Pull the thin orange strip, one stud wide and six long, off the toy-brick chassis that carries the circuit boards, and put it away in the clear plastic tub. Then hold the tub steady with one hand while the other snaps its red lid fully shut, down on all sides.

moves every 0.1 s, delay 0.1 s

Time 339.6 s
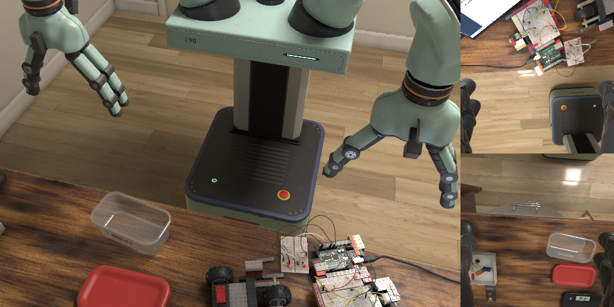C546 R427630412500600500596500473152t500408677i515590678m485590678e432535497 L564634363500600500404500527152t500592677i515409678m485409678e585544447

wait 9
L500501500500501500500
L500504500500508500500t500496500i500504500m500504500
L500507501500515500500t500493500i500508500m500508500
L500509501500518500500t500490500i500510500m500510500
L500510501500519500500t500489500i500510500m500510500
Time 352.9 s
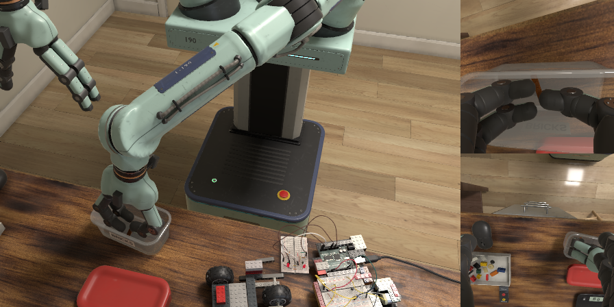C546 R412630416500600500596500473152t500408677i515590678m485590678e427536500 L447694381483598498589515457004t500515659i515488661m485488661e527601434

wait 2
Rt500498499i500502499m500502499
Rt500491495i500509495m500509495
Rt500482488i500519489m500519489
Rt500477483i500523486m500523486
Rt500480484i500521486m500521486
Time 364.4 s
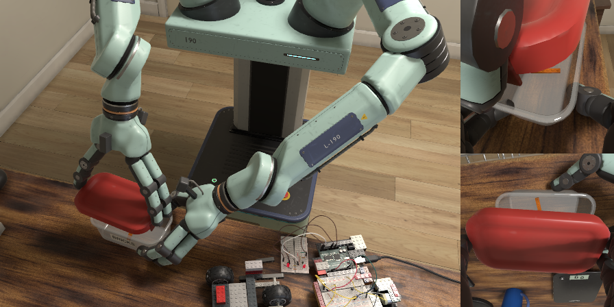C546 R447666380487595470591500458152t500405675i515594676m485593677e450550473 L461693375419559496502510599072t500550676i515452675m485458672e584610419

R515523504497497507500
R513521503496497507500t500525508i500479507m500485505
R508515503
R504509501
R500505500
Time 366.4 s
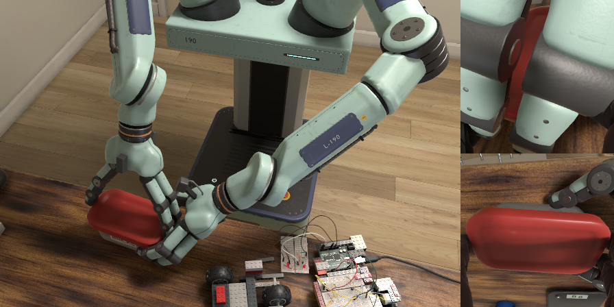C546 R450681380485594470593503462152t500406675i515595676m485593677e454556468 L460693375419559496502510599072t500549676i515451675m485458672e584611419

hold
R499503500
R500506500t500525508m500486505
R500508500
R500509500
R500511500
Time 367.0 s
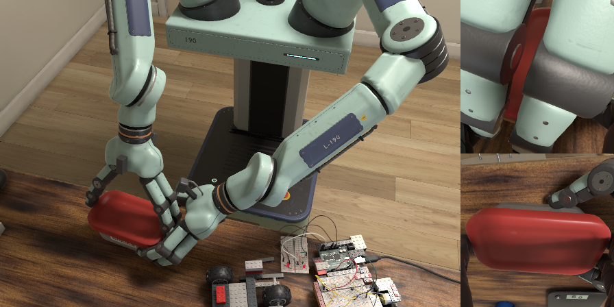C546 R450681380485594469593502462152t500405675i515595676m485594676e454557467 L461693375419559496502509600072t500549676i515451676m485458673e583611419

R500512501
R501514501t500523507i500479507m500480506
R501516501
hold
R500514501
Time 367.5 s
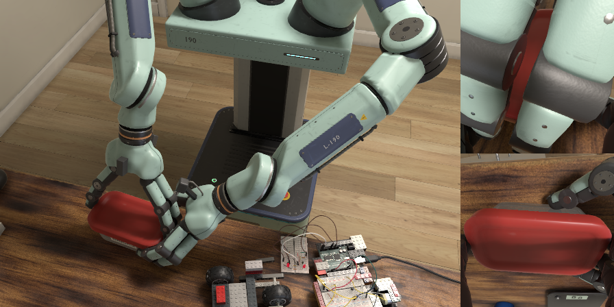C546 R450682379485594468593502462152t500404674i515594676m485592676e454558467 L461693375419559496502509600072t500549675i515450676m485458673e583611419

R500510502
R500507502
R500503501
R500500501
R500497501
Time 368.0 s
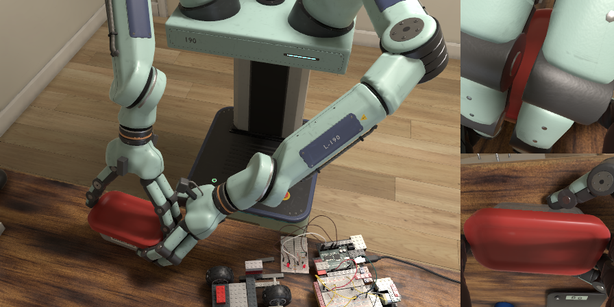C546 R450682380485594469593502462152t500404674i515593676m485592677e454557467 L461693375419559496502509600072t500549675i515451676m485458673e584611419

R500494501
R500495500
hold
hold
R499500500 L501502500
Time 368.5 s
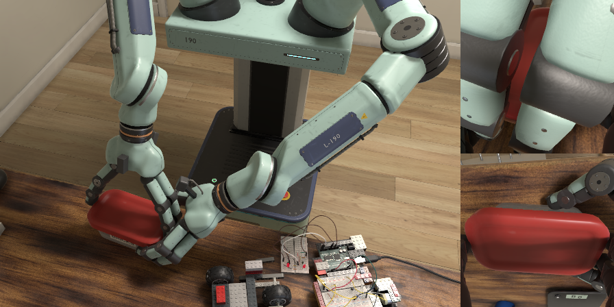C546 R450680380485594470592503462152t500404674i515593676m485592677e455557468 L460692375419559496502510599072t500549675i515451676m485458672e584610420

R499501500t500518507i500486505m500486505 Lt500492499i500508499m500505499
Rt500506503i500495502m500496502 Lt500497500i500503500m500502500
Rt500499500i500501500m500501500 Lt500500501i500500501m500500501
Lt500501501i500499502m500499502
R500500500t500499500i500500499 Lt500501501i500499502m500499502
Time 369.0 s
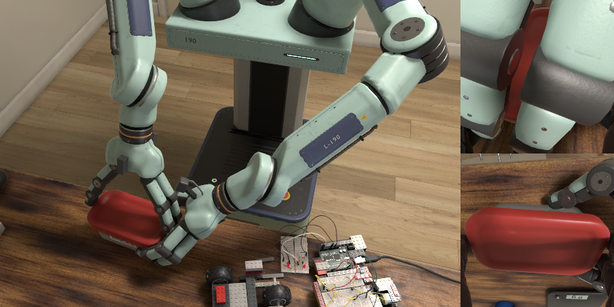C546 R450681380485594470593503462152t500403674i515595676m485593676e454557467 L460693375419559496502510599074t500550676i515450676m485457673e584610419

Ri500500499m500501500 Lm500499503
Rt500497498i500503498m500503499 Lt500503500i500498501m500497504
Rt500494495i500508495m500507496 Lt500506500i500495500m500492503
Rt500493494i500511493m500509494 Lt500508500i500493500m500487502
Rt500493495i500511492m500509494 Lt500509500i500490500m500483501
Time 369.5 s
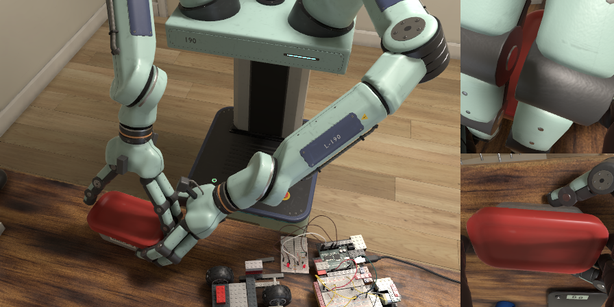C546 R450681380484594470592503462152t500399671i515599672m485598674e455557467 L461693375419559496502510599083t500555677i515446678m485452678e584610419

Rt500496497i500507495 Lt500505500i500491500m500484500
Rt500498499i500503498m500504497 Lm500493500
R501498501i500500501m500504497 L501499501m500501500
R502489504t500501501i500498502 L510492501
R504478507i500497502 L520484501i500501500
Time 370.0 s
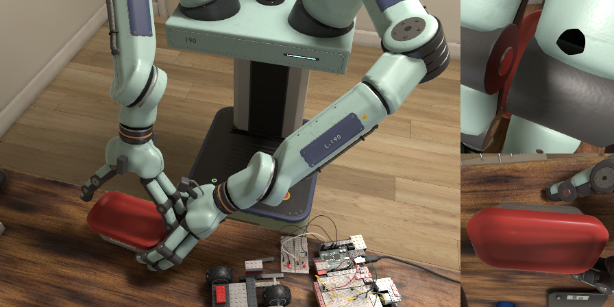C546 R450680380484594470592503462152t500393667i515608667m485603670e455556468 L461692376419559496502510599101t500561677i515436678m485438678e586609420

R505468509 L530475501i500502500
R506462510m500499500 L535470502i500504500e535477507
R505458511i500499501m500499501 L538467501e538475510
R505456512 L540465502
R506455512 L540464502
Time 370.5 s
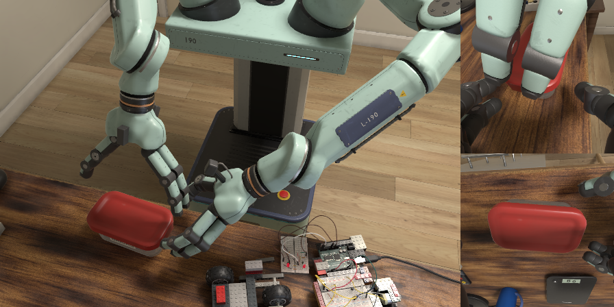C546 R453662385484594469592503462152t500394668i515605669m485605669e454543479 L479678376419559495502510599099t500561677i515439678m485440678e604596424

R506458511 L537468502i500501500
R504474507 L523480501
R501491502
hold
hold
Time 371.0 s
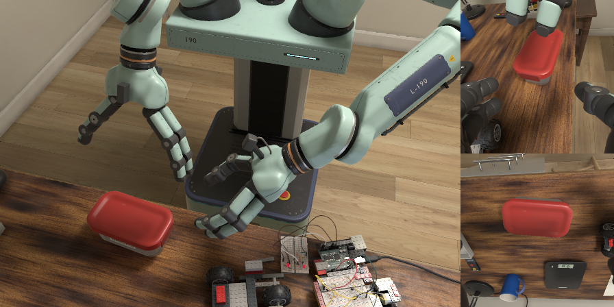C546 R455648389484594470592503462152t500394668i515604669m485605669e454537485 L491667377419559496502510599099t500561677i515440678m485440678e612589428

L500499501
hold
hold
hold
R500500501
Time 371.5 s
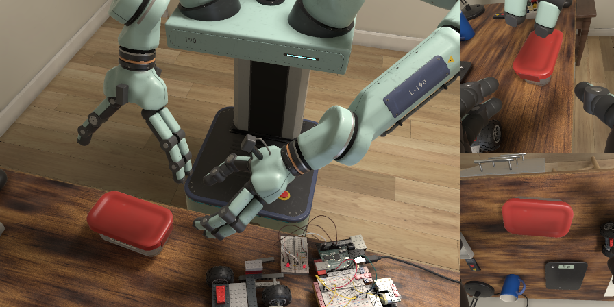C546 R455648389484594470592503462152t500394668i515604669m485605669e454537485 L491667377419559496502510599099t500561677i515440678m485440678e612589428

hold
hold
hold
hold
hold
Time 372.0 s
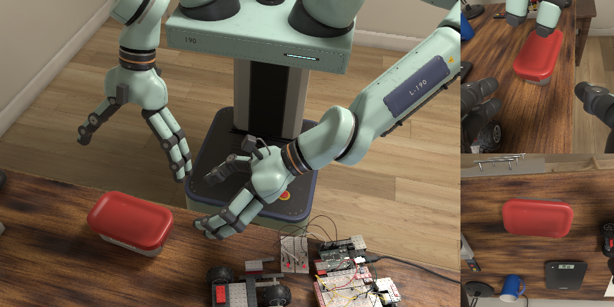C546 R455648389484594470592503462152t500394668i515604669m485605669e454537485 L491667377419559496502510599099t500561677i515440678m485440678e612589428

L500500500
hold
hold
hold
hold
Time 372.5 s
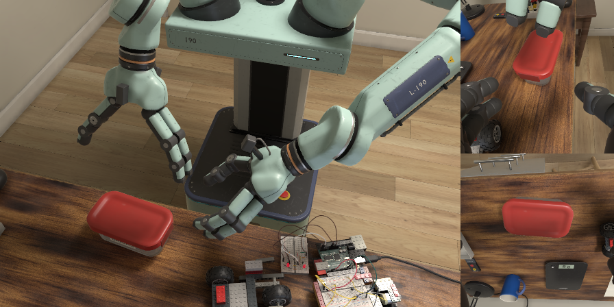C546 R455648389484594470592503462152t500394668i515604669m485605669e454537485 L491667377419559496502510599099t500561677i515440678m485440678e612589428

done
